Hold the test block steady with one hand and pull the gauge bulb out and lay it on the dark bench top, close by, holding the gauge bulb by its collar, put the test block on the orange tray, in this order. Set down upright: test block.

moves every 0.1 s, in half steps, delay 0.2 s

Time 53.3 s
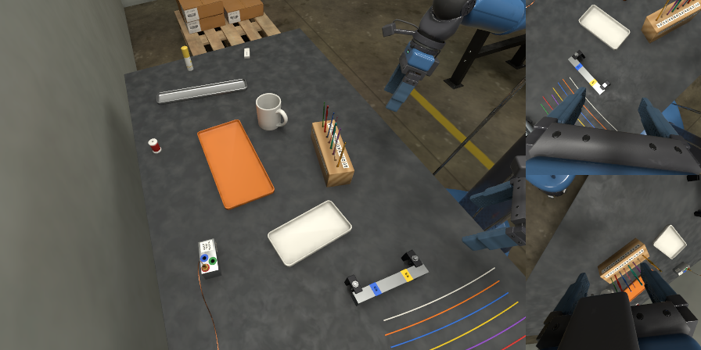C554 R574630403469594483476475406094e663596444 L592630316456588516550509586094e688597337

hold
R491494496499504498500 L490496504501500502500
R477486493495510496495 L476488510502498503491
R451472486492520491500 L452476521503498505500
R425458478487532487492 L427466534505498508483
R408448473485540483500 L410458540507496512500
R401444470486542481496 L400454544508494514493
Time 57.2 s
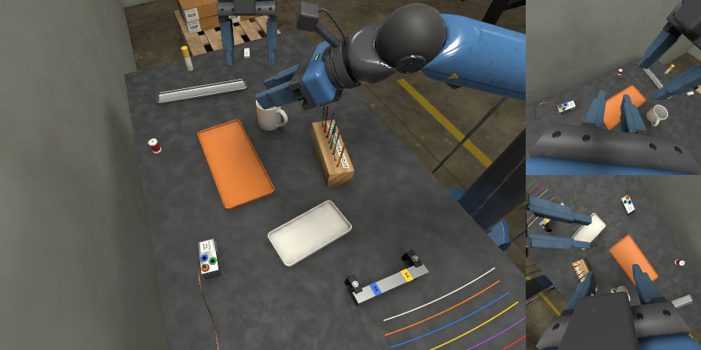C554 R490581374498596473400500506067e566540414 L496583354422556528534500594029e621565339

B522480528
B525478531
B527476533
B528475535
B527475536
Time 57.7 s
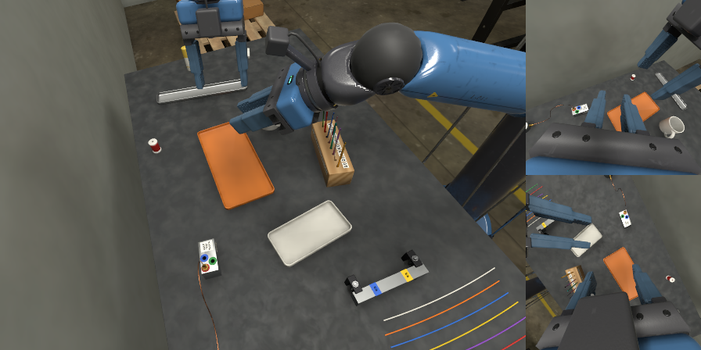C554 R477582359501596473400500496067e551540407 L485584340419556520524500597029e612565337

B527476535
B527477533
B526478531
B523479529
B519482525
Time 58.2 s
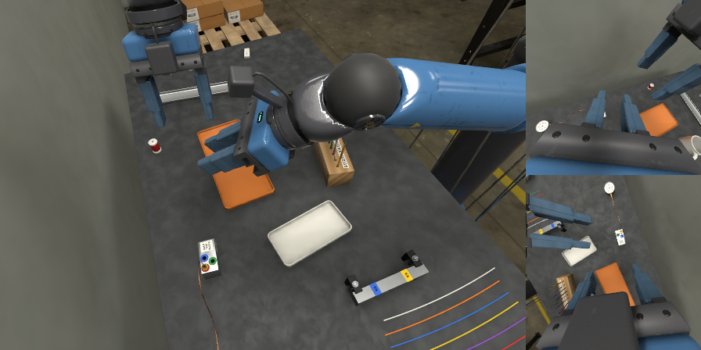C554 R464582337505596473402500483067e531539394 L475584319418556509511500599029e601565334

B516485520
B512489515
B508493511
B504496506
hold
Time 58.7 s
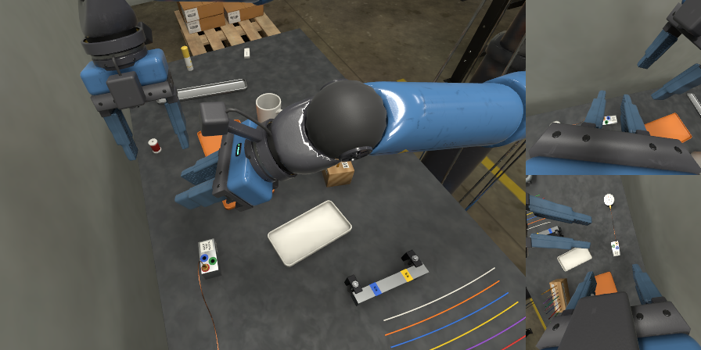C554 R458582324507596474403500475067e519539385 L470584306417556503503500600029e594565330

hold
hold
hold
hold
hold
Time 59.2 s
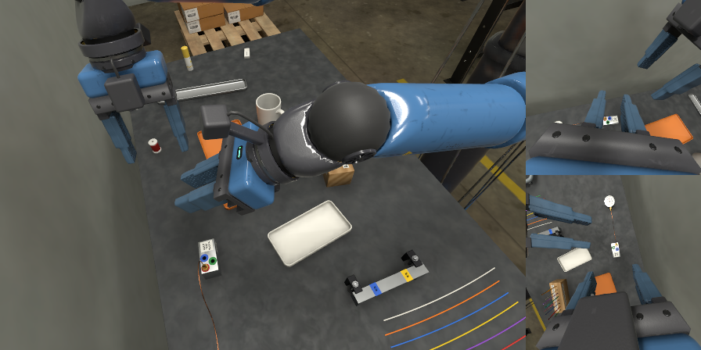C554 R458581323507596474403500474067e518539384 L471584305417556502502500600029e593565330

hold
hold
hold
hold
R501504502 L501504502
R500514500e500514500 L500514500e500514500
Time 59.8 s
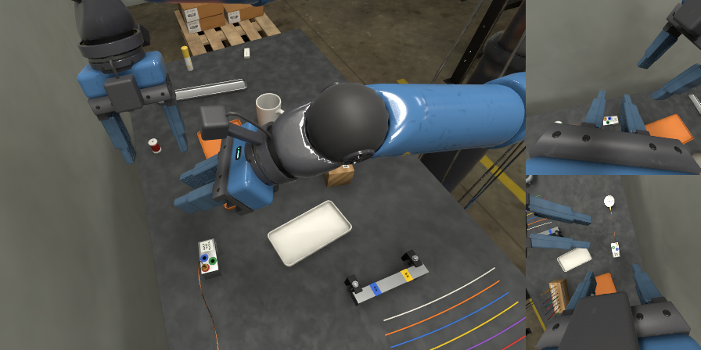C554 R458582322507596474403500474067e518540384 L470584305417556502502500600029e593565330

R500522500e500524500 L500524500e500526500
R500530500e500532500 L500530500e500534500
R500536500e500536500 L500534500e500536500
R500544500e500540500 L500542500e500540500
R500548500e500544500 L500550500e500542500
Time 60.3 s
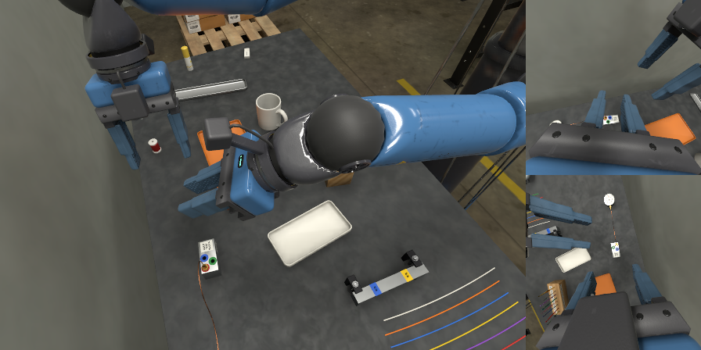C554 R458586323507596474403500474067e518544384 L470589305417556502502500600029e593570330

R500546500e500544500 L500548500e500544500
R501544502e500544500 L501544502e500544500
R500540500e500542500 L501540502e500542500
R500542500e500542500 L503544501e500542500
R503540501e500542500 L502540499e500542500
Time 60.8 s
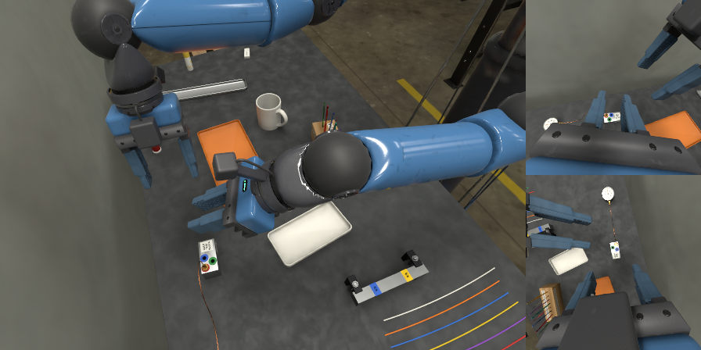C554 R458599323507596474403500474067e518556384 L470602305417556502502500600029e594581330

R503540501e500542500 L500540500e500540500
R500538500e500540500 L500536500e500540500
R500540500e500540500 L501540502e500542500
R500538500e500542500 L500540500e500542500
R501540502e500544500 L500542500e500542500
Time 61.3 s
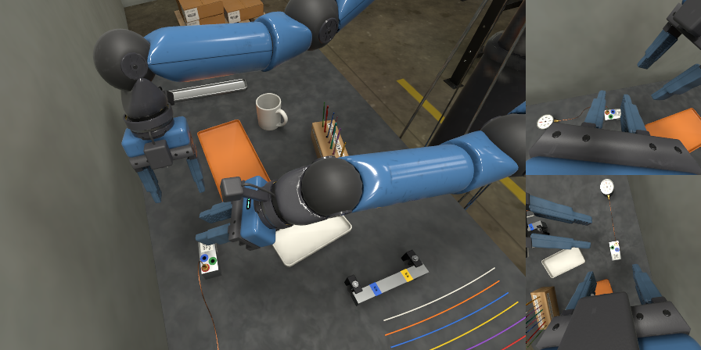C554 R458611323507596474403500474067e518568384 L470613305417556502502500600029e594593330

R501542502e500542500 L500542500e500542500
R500542500e500540500 L501540502e500542500
R500542500e500542500 L501540502e500542500
R500542500e500542500 L502542499e500542500
R501540502e500542500 L502540499e500542500
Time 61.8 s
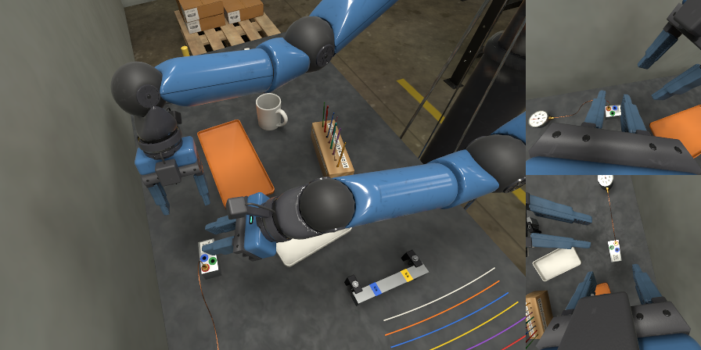C554 R458622323507596474403500474067e518579384 L470625305417556502502500600029e594604330

R500538500e500542500 L500540500e500542500
R502542499e500544500 L501544502e500542500
R502540499e500542500 L501540502e500540500
R501540502e500540500 L500538500e500540500
R501538502e500540500 L500536500e500540500
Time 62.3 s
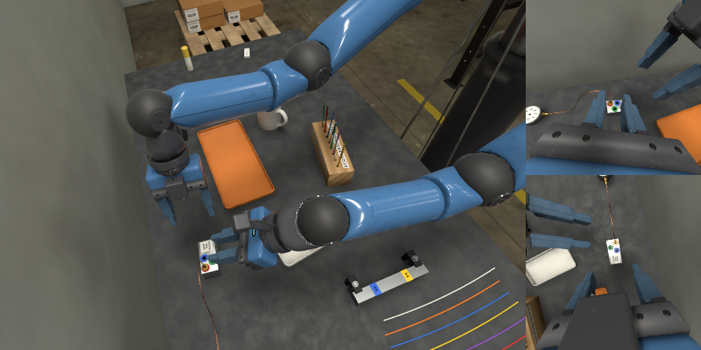C554 R458634323507596474403500474067e518591384 L470637305417556502502500600029e594616330

R500538500e500540500 L500538500e500540500
R500538500e500540500 L500540500e500542500
R500542500e500542500 L500542500e500542500
R500542500e500542500 L501540502e500542500
R500536500e500540500 L501536502e500542500
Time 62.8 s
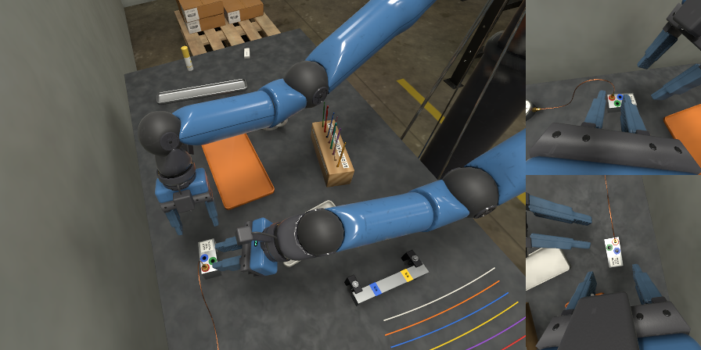C554 R458645323507596474403500474067e518602384 L470647305417556502502500600029e594627330

R501526502e499538498 L500528500e499540498
R501518502e500526500 L502518499e499528498
R500510500e500512500 L502510499e500514500
hold
hold
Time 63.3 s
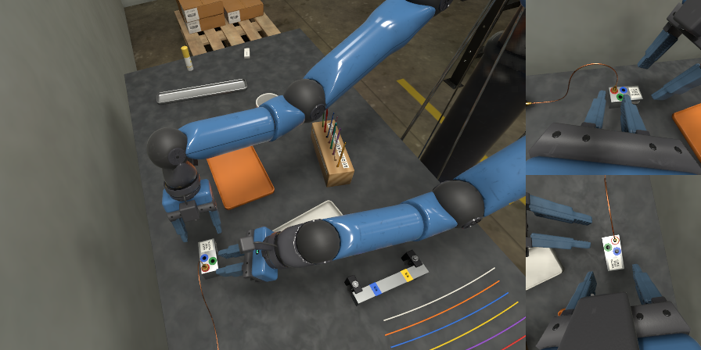C554 R458654323507596474403500474067e518612384 L470656305417556502502500600029e593638330

hold
hold
R502510499 L497502502
R502520499 L490504504
R501534497500502500500 L483506503
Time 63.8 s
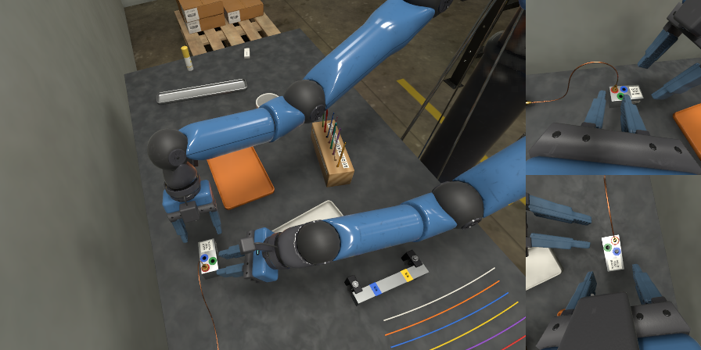C554 R458655323507596474403500474067e518612384 L470657305417556502502500600029e593638330

R500544496 L477510505500502500500
R500550493 L475512506
R500548493 L477510505
R502538492 L483508503
R502528492 L489504502
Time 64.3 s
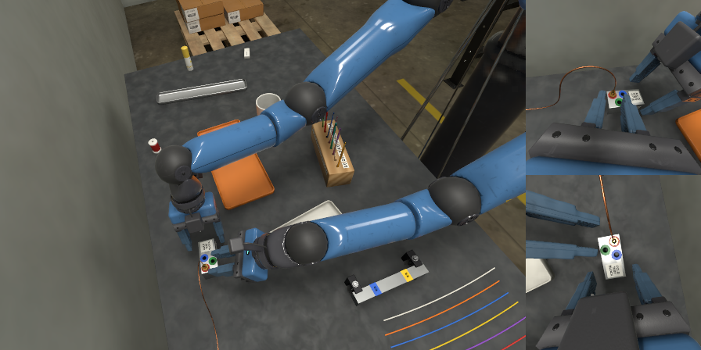C554 R458666321507596474403500475067e518614384 L465659307417556503503499600029e590634330

R501518494
R501512497
L500498500
hold
hold
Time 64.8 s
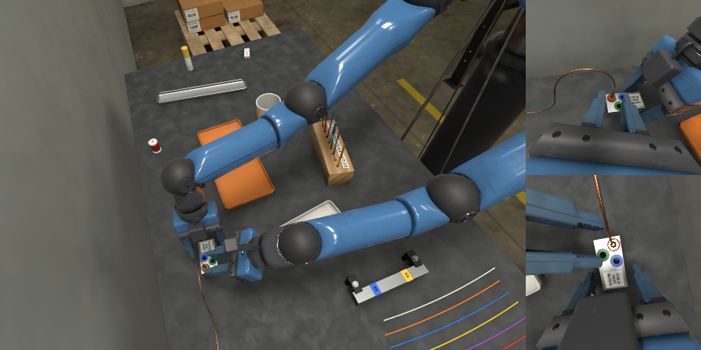C554 R458672320507596474403500475067e518613383 L463660307417556503503499600029e587631330

R502500499500502500460
R502500499500502500460
R500500500500500500460
hold
hold
R501500502500500500460
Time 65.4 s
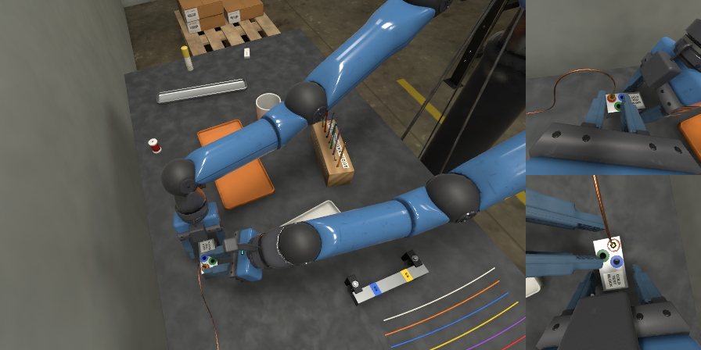C554 R458672320507596474403500476067e518613383 L463660307417556503503499600029e587631330

R503500501500500500460
hold
hold
hold
R500500500
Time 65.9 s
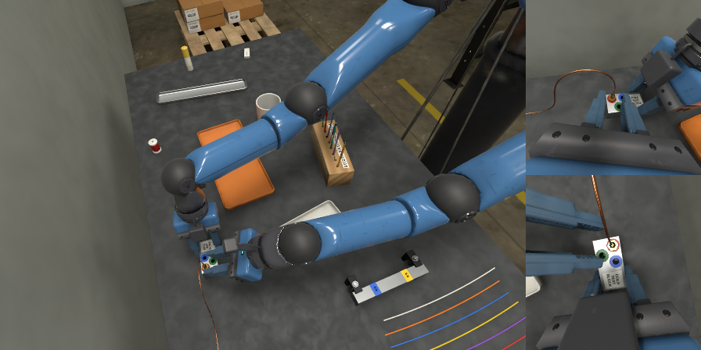C554 R458672320507596473403500476040e518613383 L463660307417556503503500600029e587631330

hold
L500500500
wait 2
L496502500
L490504499
L484510501499502498500
